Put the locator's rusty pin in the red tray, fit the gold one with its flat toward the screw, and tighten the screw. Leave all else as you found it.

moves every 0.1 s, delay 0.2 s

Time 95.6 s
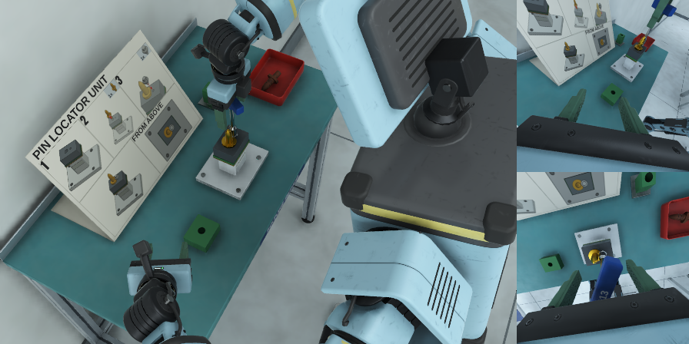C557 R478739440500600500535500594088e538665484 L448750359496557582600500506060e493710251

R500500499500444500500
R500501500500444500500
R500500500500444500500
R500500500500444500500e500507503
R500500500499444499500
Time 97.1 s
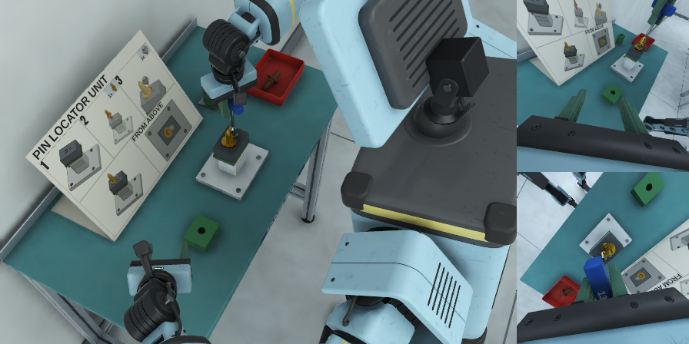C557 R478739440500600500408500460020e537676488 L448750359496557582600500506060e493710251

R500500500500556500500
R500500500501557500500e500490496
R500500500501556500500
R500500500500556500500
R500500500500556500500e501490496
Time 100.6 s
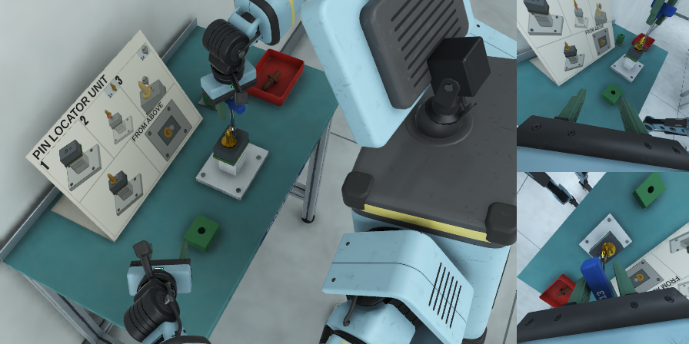C557 R478739440500600500416500446030e537677488 L448750359496557582600500506060e493710251

R500500500500553500500
R500500499501556500500
R500500499501556500500e500491496
R500500500500556500500
R500500500500557500500e501490496
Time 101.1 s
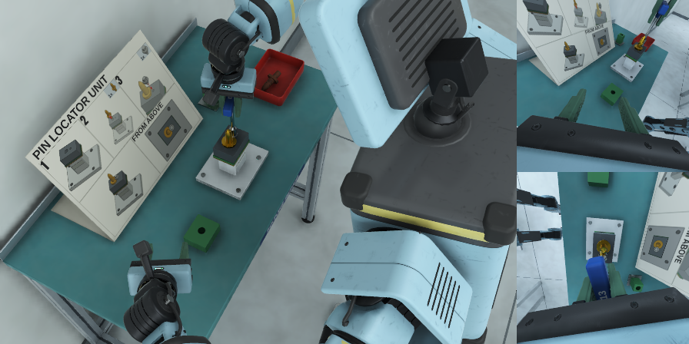C557 R478739440500600500404500527020e537674487 L448750359496557582600500506060e493710251

R500500500500557500500
R500501500501556500500
R500501499501556500500e500488494
R500501500500557500500
R501501500500557500500
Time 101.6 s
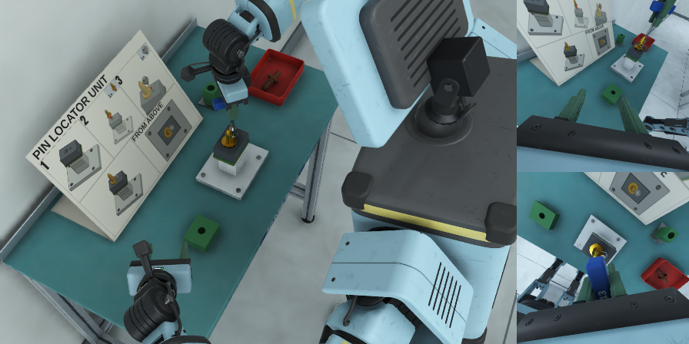C557 R478739440500600500485500599020e538667485 L448750359496557582600500506060e493710251

R501501500500555500500
R500501499500550499500e500488492
R500501499500542499500
R500501499501525499500
hold
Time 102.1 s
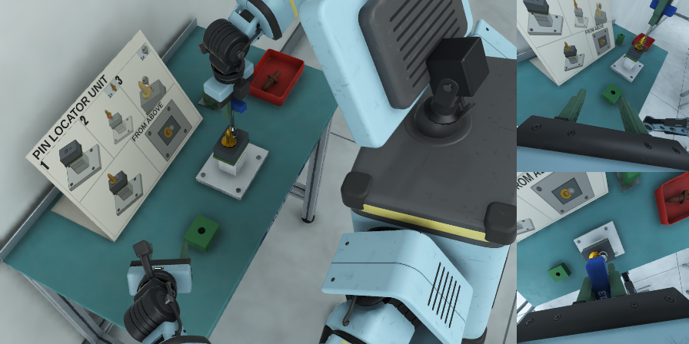C557 R478739440500600500569501572020e538662482 L448750359496557582600500506060e493710251

hold
R501501500499500500500
hold
hold
R500501500500496499540
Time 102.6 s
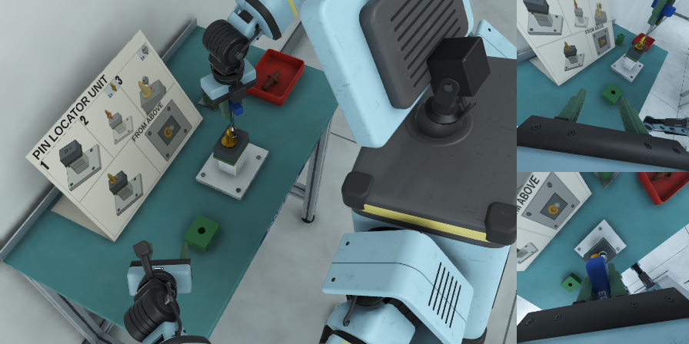C557 R478739440500600500584500555020e538661481 L448750359496557582600500506060e493710251

R500501500500492499540
R500500500500482500540
R500499500499471500540
R500500500499458500540
R500500500500449500528
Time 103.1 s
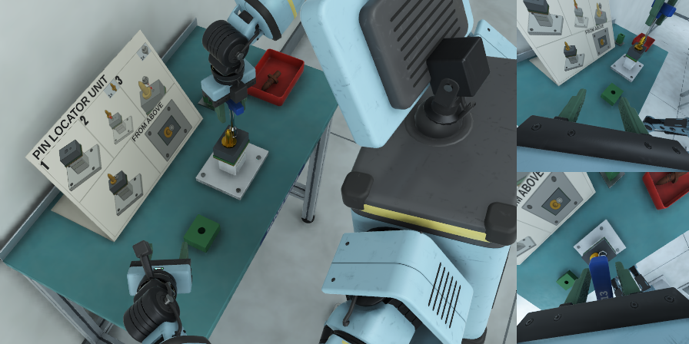C557 R478740440500600500576500565053e538662482 L448750359496557582600500506060e493710251

R500500500500445500500
R500500500499444500500e499510505
R500500500499444500500
R500500500500444500500
R500500500500444500500
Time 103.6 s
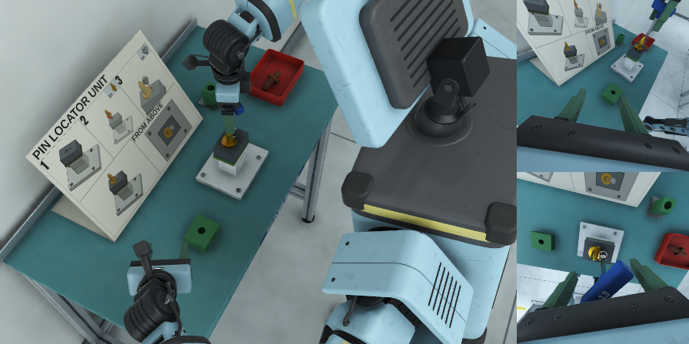C557 R478740440500600500484500599095e538669486 L448750359496557582600500506060e493710251

R499501500500444500500e499508503
R500500500500445500500
R500499500500445500500
R500500500499444499500
R500501500499445499460e499507501
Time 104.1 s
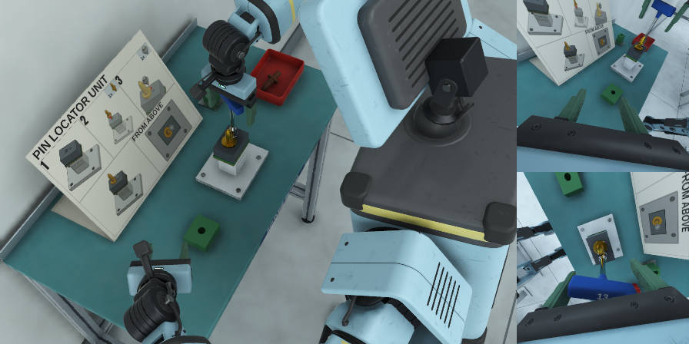C557 R478740440500600500411500545095e538673487 L448750359496557582600500506060e493710251

R500500500500448500460
R500500500500455500460
R500502500500473500460
R499500500500493500460
R500500500500516500460
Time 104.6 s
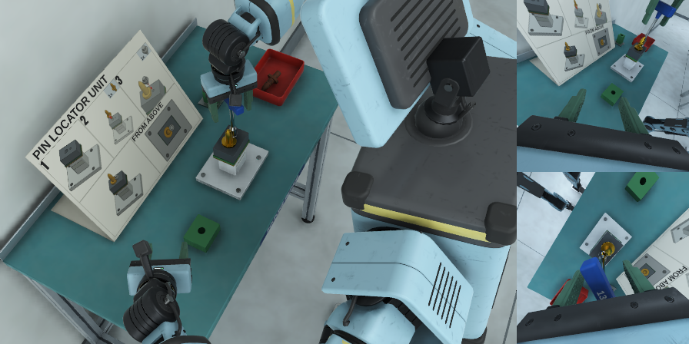C557 R478740440500600500412500452064e537677488 L448750359496557582600500506060e493710251

R500500500500535500465
R500500500500547500500e501491498
R500500500500553500500
R500500499501556500500
R500500499501557500500
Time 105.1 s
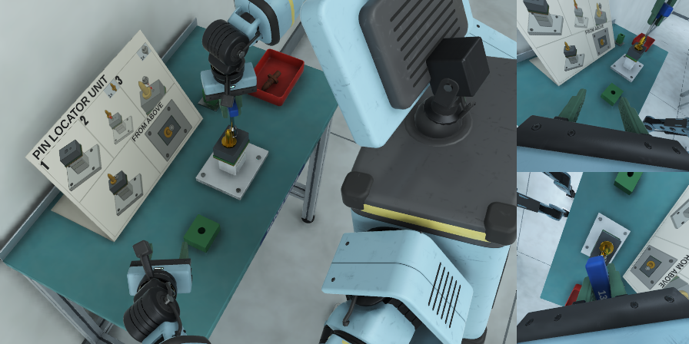C557 R478740440500600500401500486020e537676488 L448750359496557582600500506060e493710251

R500500500500556500500e501489496
R500500500500556500500
R500500500500557500500
R500500499501557500500
R501500499501556500500e500489495
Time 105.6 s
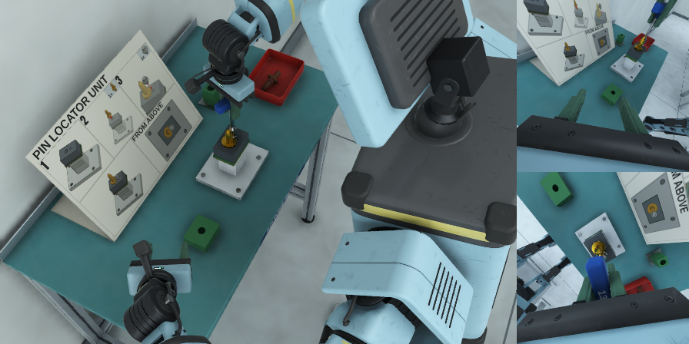C557 R478740440500600500437500578020e538671486 L448750359495557582600500506060e493710251

R501500500500556500500
R500500500500556500500
R500500500500555500500e500487492
R500500499500550500500
R500500499500542500540
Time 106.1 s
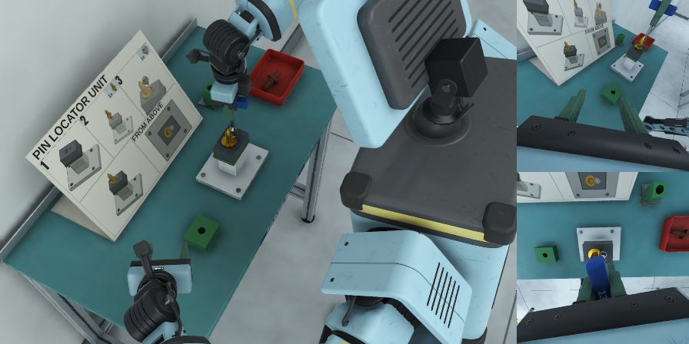C557 R478740440500600500537500593020e538666484 L448750359496557582600500506060e493710251

R500500499500523499540
R500500501500502500540
R500500501500484500540
R500500500500471500538
R500500500500459500500
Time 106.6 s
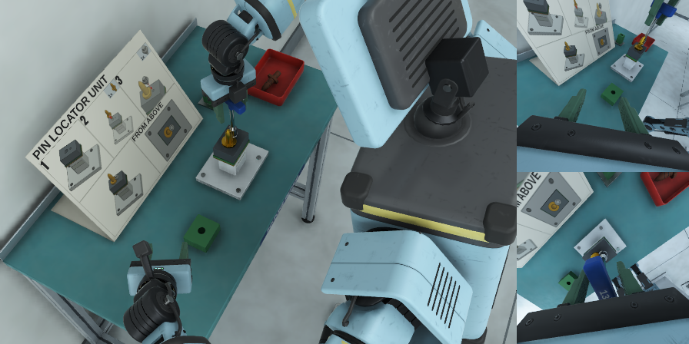C557 R478740440500600500580500559057e538662482 L448750359496557582600500506060e493710251

R500500500500449500500
R500500500499445500500e500509505
R500500500499444500500
R500500500500444500500
R500501500500444500500
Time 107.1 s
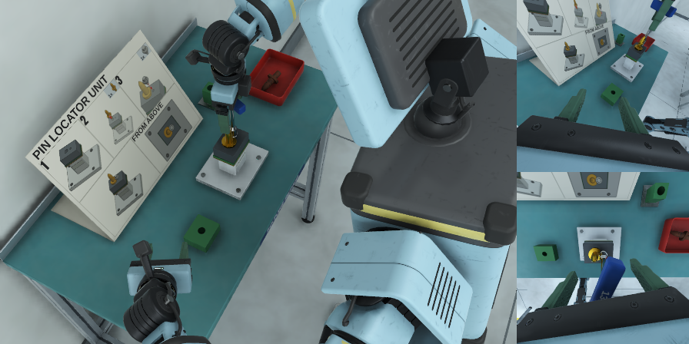C557 R478740440500600500514500599095e538667484 L448750359496557582600500506060e493710251

R500500500500445499500
R500500500500444500500e499508503
R500500500499444500500
R500500500499444500500
R500500500500444500500e499507502
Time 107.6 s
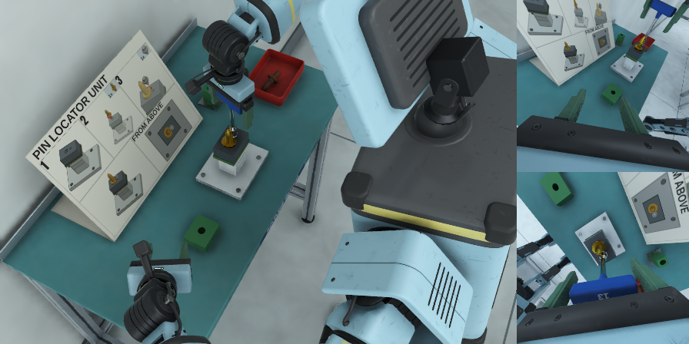C557 R478740440500600500422500563095e538672487 L448750359496557582600500506060e493710251

R500500500500445500460
R500500500500449499460
R500500500500456499460
R499500500500473500460
R500500500500493500460
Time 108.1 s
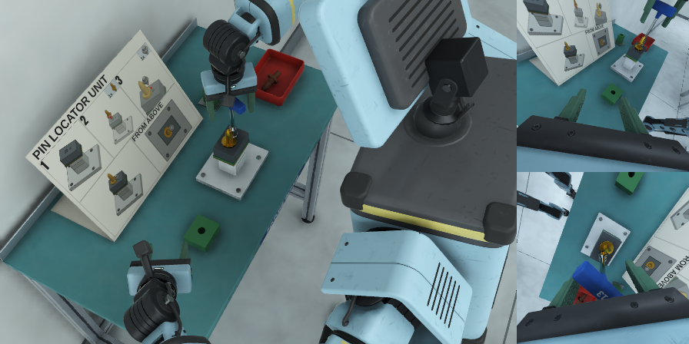C557 R478740440500600500406500466072e537677488 L448750359496557582600500506060e493710251

R500501500500516500460e501495499
R500501500500534500471
R500500500500547500500
R500500500500553500500
R500500500500556500500e501490497
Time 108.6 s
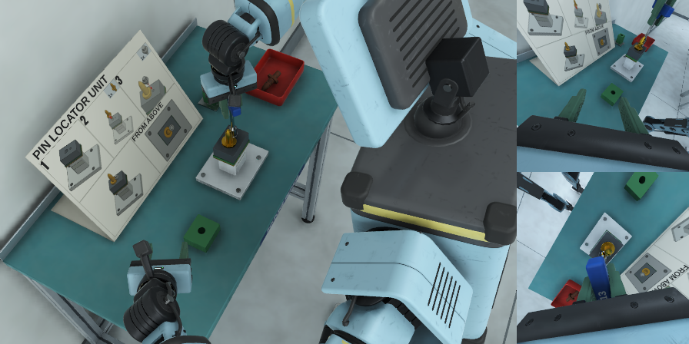C557 R478740440500600500403500476020e537676488 L448750359495557582600500506060e493710251

R500500499501557500500
R500500499501557500500
R500500500501556500500
R500501500500556500500e501491497
R500501500500556500500
